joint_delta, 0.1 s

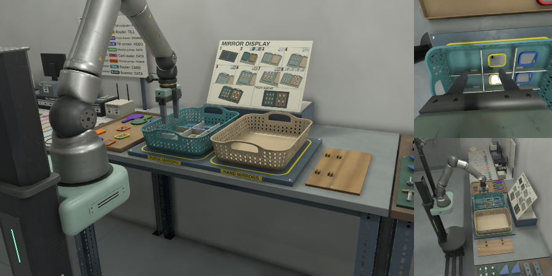R joints -1 26 4 111 -2 43 -86, 513 29 95, 0 0 -100, 100 3 0, 72. Torso joints 517. Base. Camera -583 -751 479, 82 47 -33, 48 -87 -4

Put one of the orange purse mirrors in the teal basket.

R455477514519499506551500
